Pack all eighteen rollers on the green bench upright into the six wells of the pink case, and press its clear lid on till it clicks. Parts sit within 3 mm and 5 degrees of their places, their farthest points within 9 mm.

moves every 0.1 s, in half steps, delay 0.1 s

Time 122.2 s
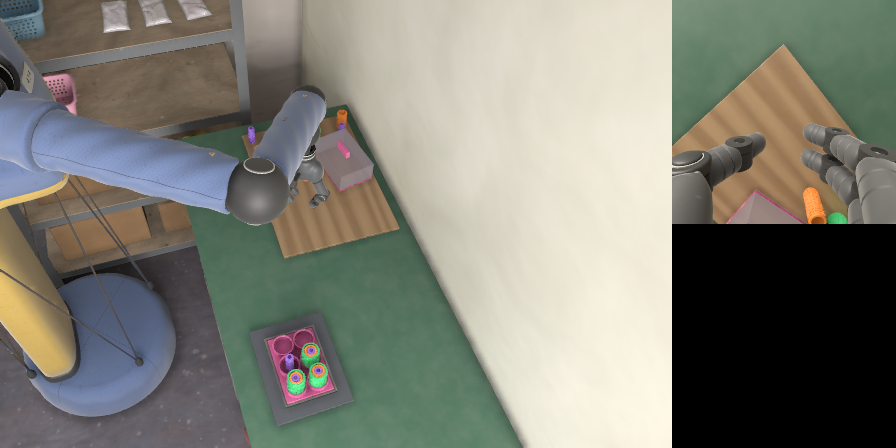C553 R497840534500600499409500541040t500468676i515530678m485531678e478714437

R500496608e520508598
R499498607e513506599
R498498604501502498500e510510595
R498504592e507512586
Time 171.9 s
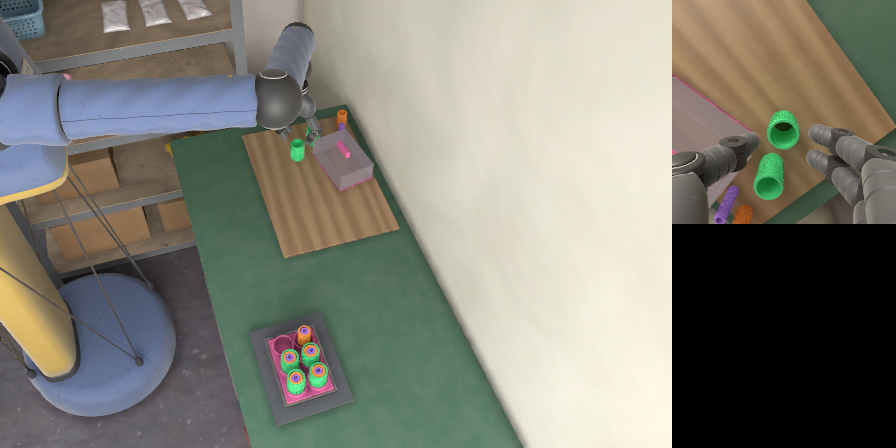C553 R490845593500600500409500541053t500462676i515536678m485537678e480717494

R499512502
R500526500t500503500i500498500m500498500
R499534502t500502500
R499532502t500504500i500497500m500497500
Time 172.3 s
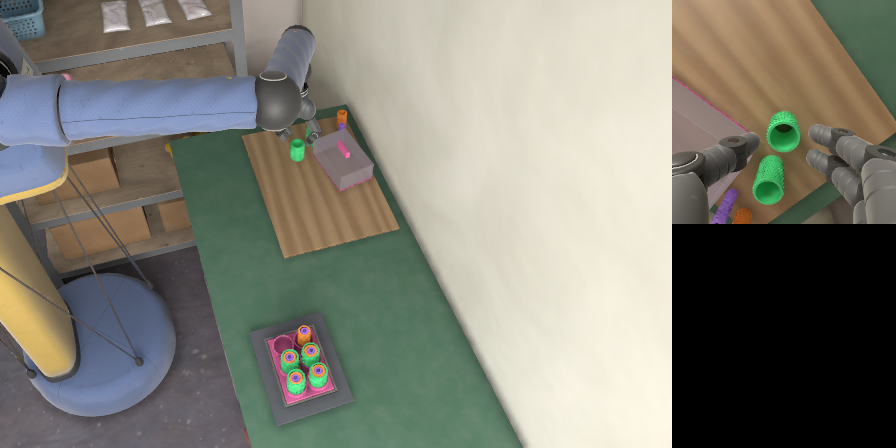C553 R490849593500600500409500541050t500463676i515536678m485536678e479720495

R497522501t500500501i500501500m500500501
R496512500t500499500i500501500m500499500
hold
hold
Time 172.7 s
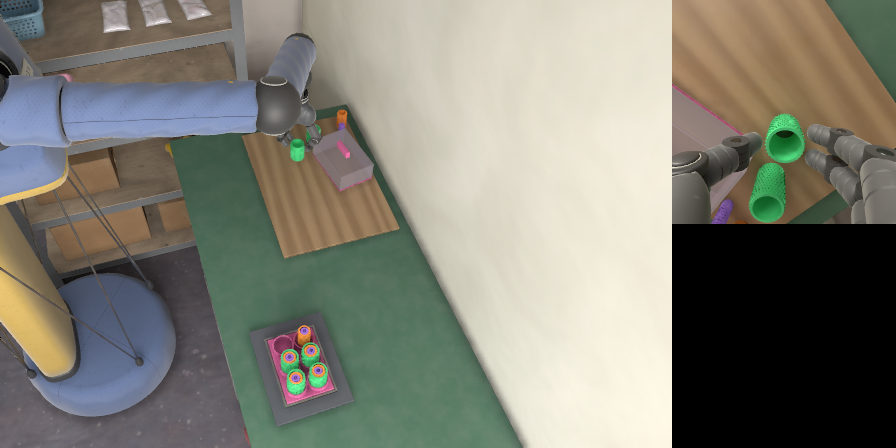C553 R490854593500600500409500541049t500464677i515535678m485535678e479723496

hold
hold
Rt500505500i500496500m500495500
hold
Rm500495500
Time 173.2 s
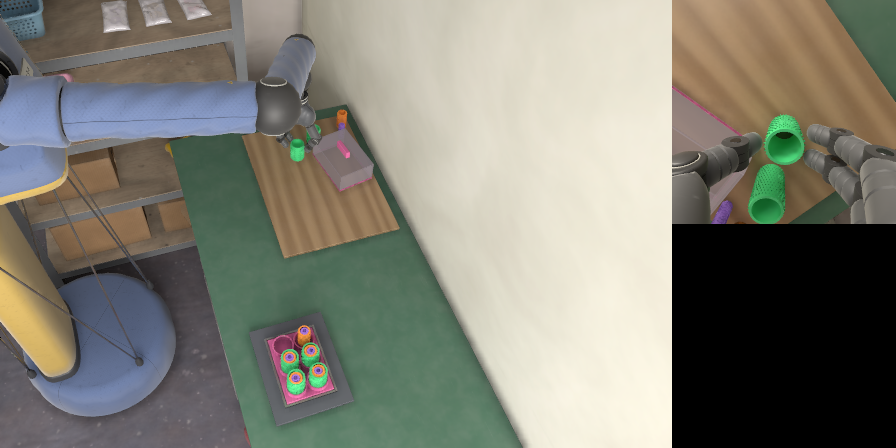C553 R490854593500600500409500541043t500467676i515533678m485531678e479723496

Rt500504500i500496500m500495500
Rt500504500m500495500
Rt500501500i500496500m500500501
Rt500499500i500496501m500501500
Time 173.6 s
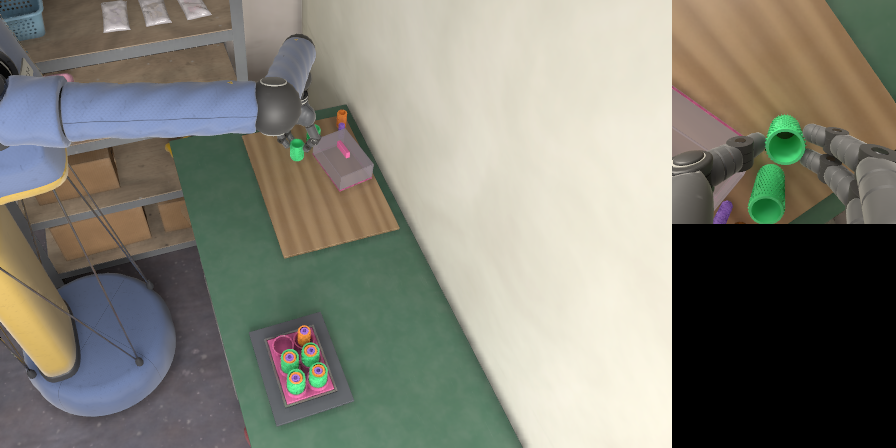C553 R490854593500600500409500541037t500469677i515530678m485529678e479723496

Rt500508498i500496499m500493498
Rt500517495i500490497m500487496
Rt500517495
R498490496t500516495i500489497m500487496
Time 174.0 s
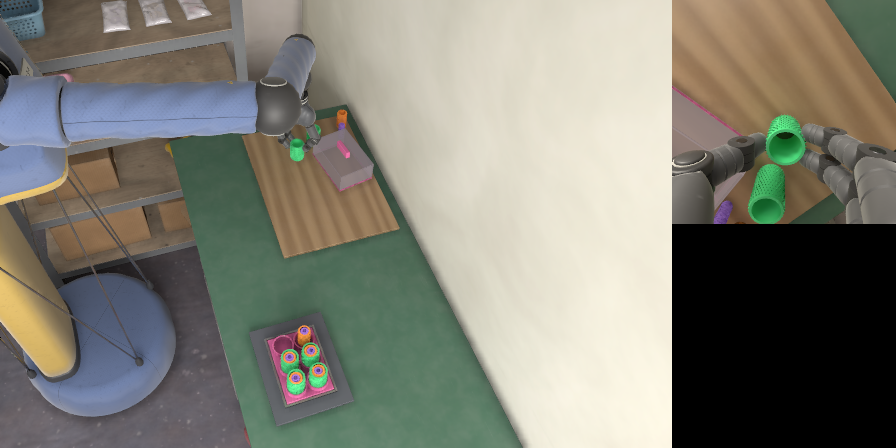C553 R490854593500600500409500541034t500471676i515528678m485528678e479723496

R499474490
R501464468e507476469
R503466434e510472436
R504472409t500517494i500488496m500486496
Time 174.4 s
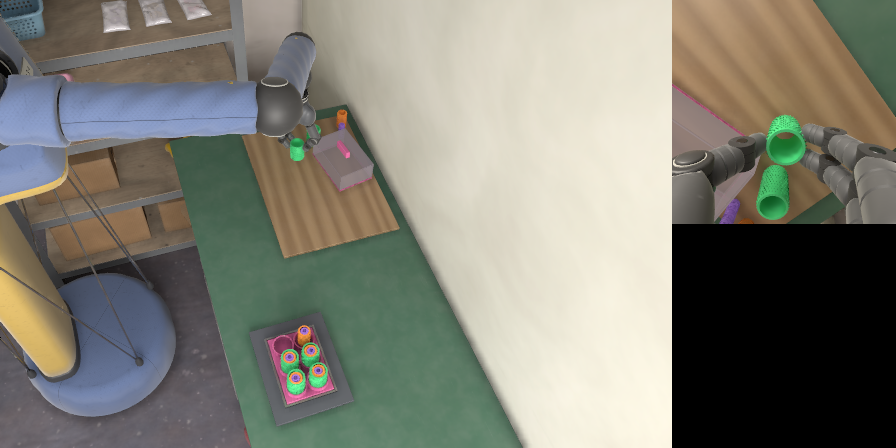C553 R491848585501600500409501541034t500471676i515528678m485527678e481718487

R504480397
R506484396t500515495i500489497m500487496
R507486399e499488404
R505486398499500502500e497486407
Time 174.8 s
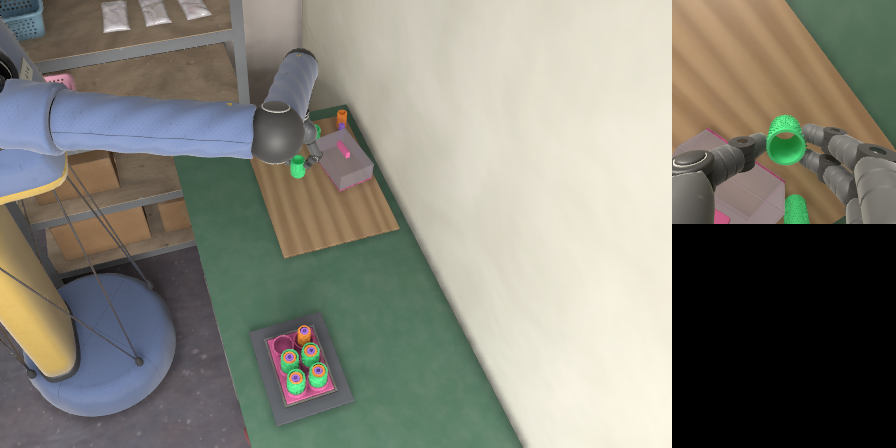C553 R492845562501600501409500541034t500471676i515528678m485527678e482714464

R505484398e492486404
R505484398e490488405
R506486396e486492403
R506486396e482492403
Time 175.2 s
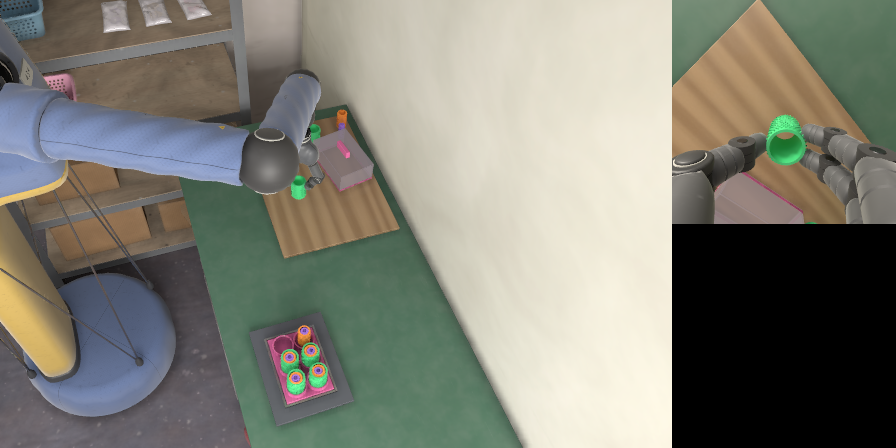C553 R494842539500600501409500541034t500471676i515528678m485527678e479711442

R505486395e477488407
R505484398
R505484398
R504486397
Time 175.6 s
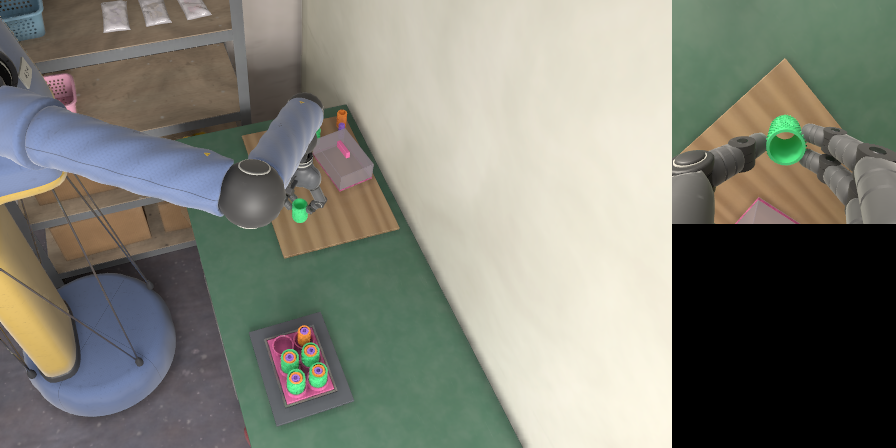C553 R496839516500600501409500541034t500471676i515528678m485527678e473708420

R506486396e462490412
R506486396e458492414
R505484398e456496415
R504484397t500517494i500487496m500485496e454494418
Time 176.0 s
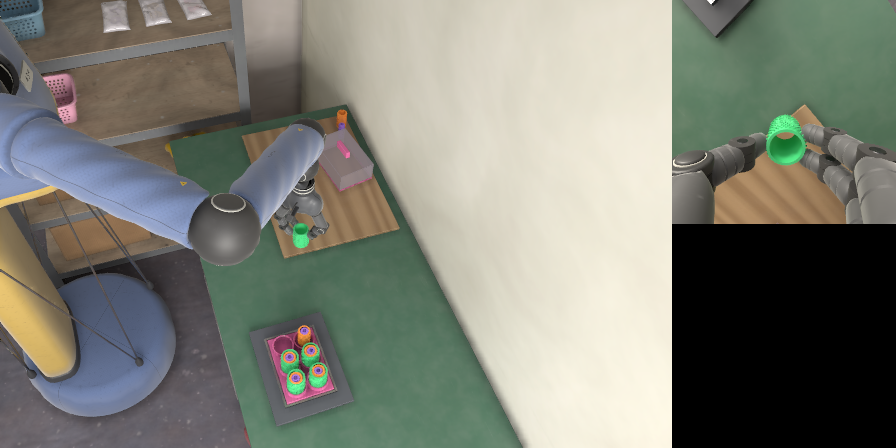C553 R497837493500600501409500541034t500471676i515528678m485527678e463707400

R505484398t500515496i500489497m500487497
R505488398
R508484397t500515495
R506484396
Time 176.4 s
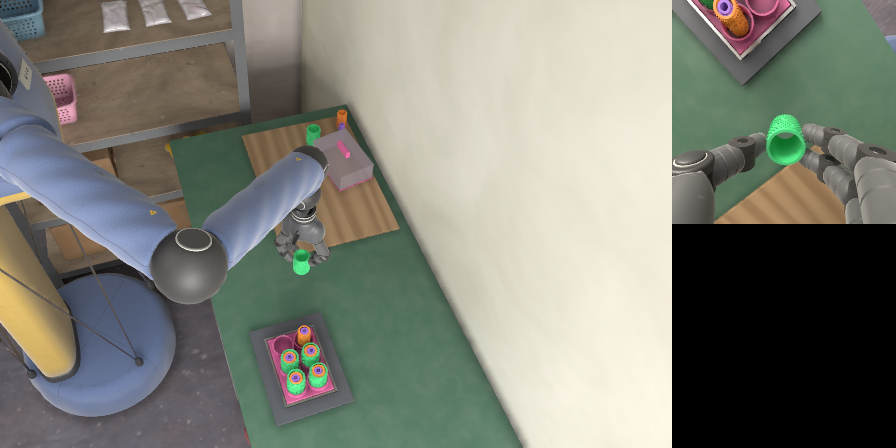C553 R499834470500600501409500541034t500471676i515528678m485527678e452706382

R505484395e443498433
R505486398
R506486401
R504490409t500516495i500488497m500486496
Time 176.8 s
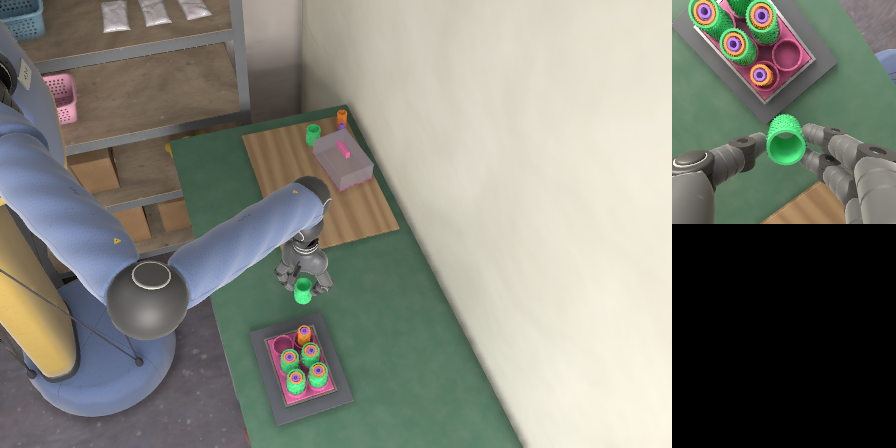C553 R501832446500600501409499541034t500471676i515528678m485527678e438707368

R505494419t500515495m500487496
R503504437
R502514457
R500514477
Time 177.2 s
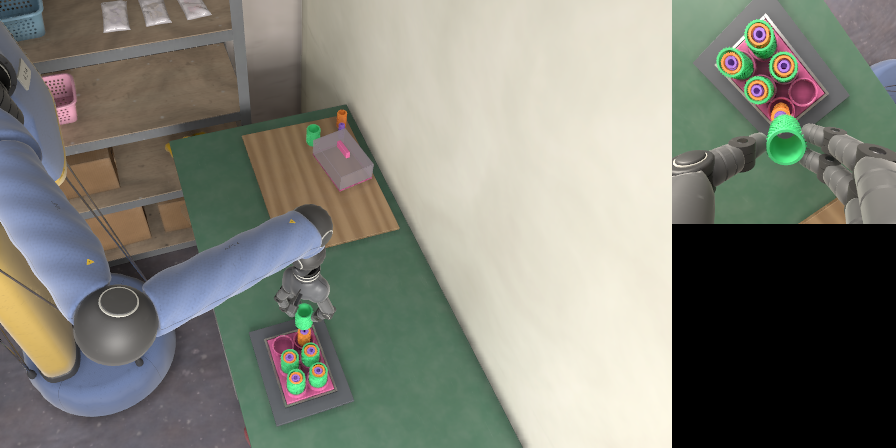C553 R502833432500600501409499541034t500471676i515528678m485527678e431709361

hold
R496498500
hold
hold
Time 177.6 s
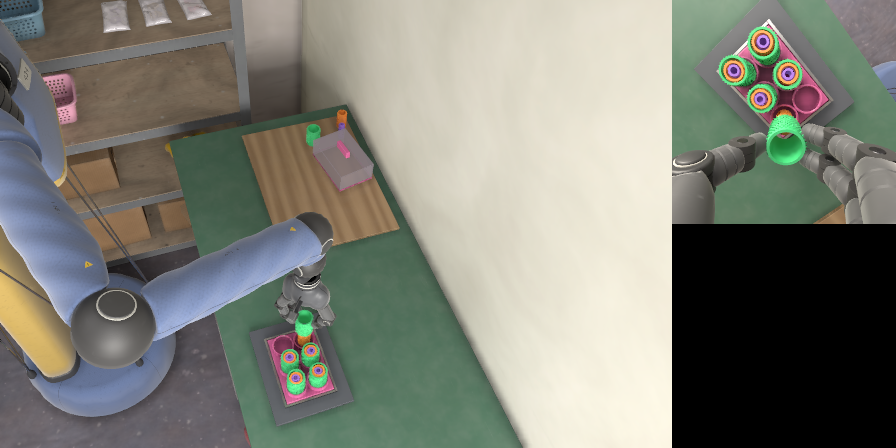C553 R502834430500600500409500541034t500471676i515528678m485527678e430709361

R499504502e501516498
R500512500502500501500
R498520499
R499522502
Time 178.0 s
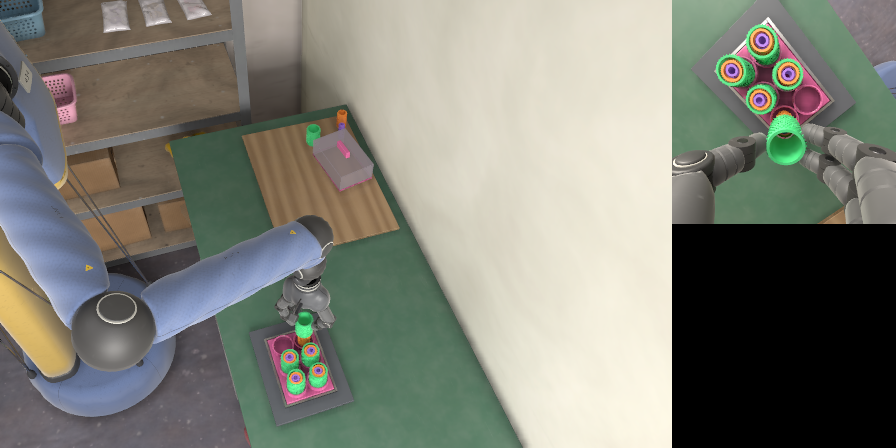C553 R503837430499600501409499541034t500471676i515528678m485527678e430711361

R496530502
R496536502
R496538500
R497536501
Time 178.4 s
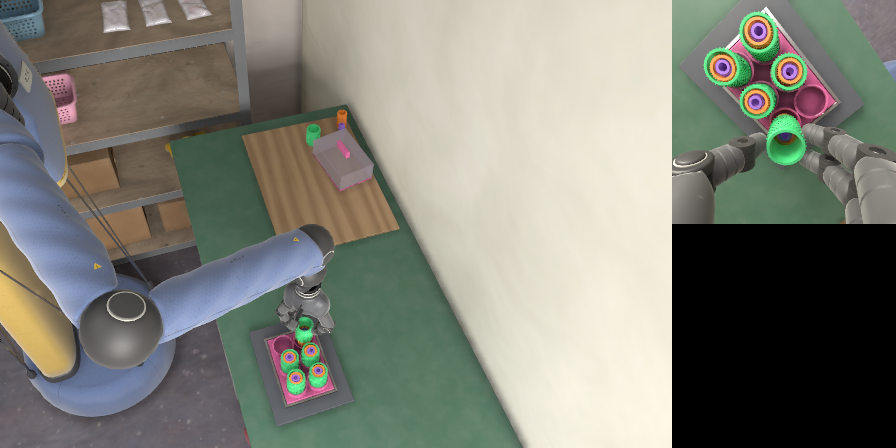C553 R503846430499600501409499541034t500471676i515528678m485527678e432713362

R497530501
R497522501
R496514502
R496506502
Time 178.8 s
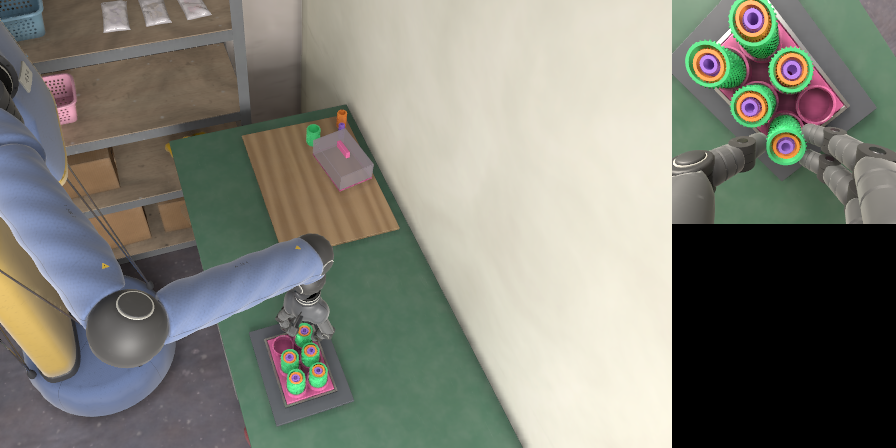C553 R503852430499600501409499541034t500471676i515528678m485527678e434715364

R496502502
R497500501t500516495i500487496m500486496
Rt500518494i500486495m500484495
Rt500520493i500484495m500483495
R497496501t500521492i500483494m500482494
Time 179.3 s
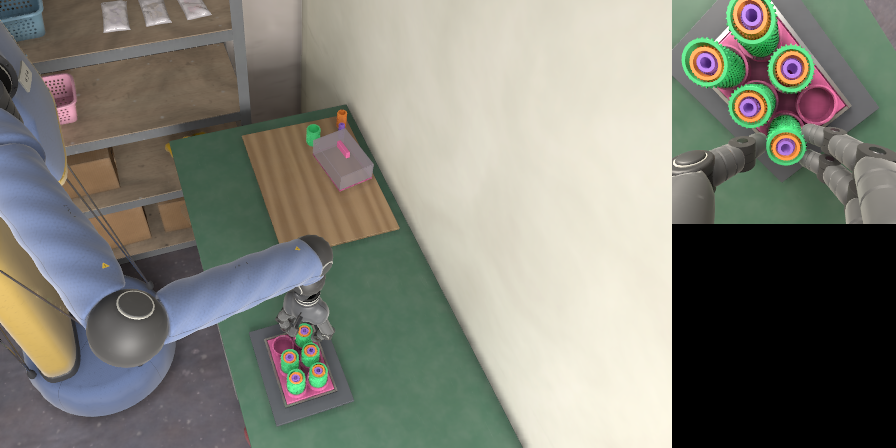C553 R503852430499600501409499541033t500472676i515528677m485527678e434715364

hold
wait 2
R496498502500498500500t500518494i500486496m500485496
R496500502500496500500t500508498i500494499m500493499
R496500502500500500500t500499500i500501500m500501500
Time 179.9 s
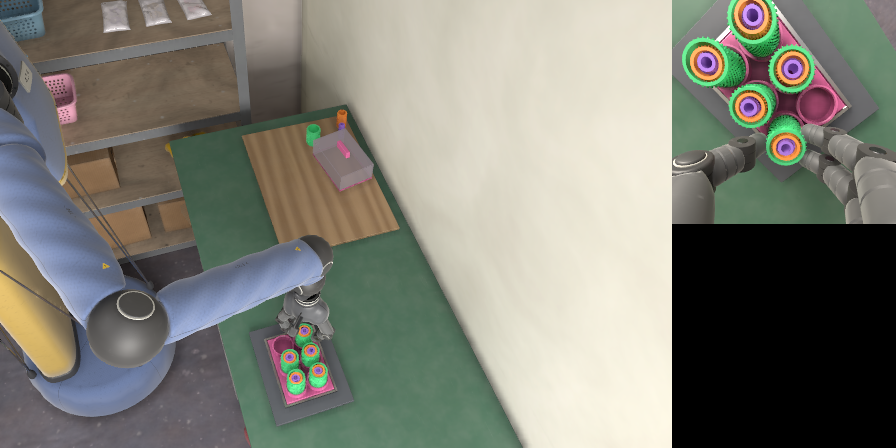C553 R503852430499600501408499540034t500471676i515528678m485527678e434715364

Rt500498500i500502500m500502500
R497500501t500497500i500503500m500503500
R497496501500498500500t500497500i500504500m500504500
R497478501t500495500i500505500m500506500
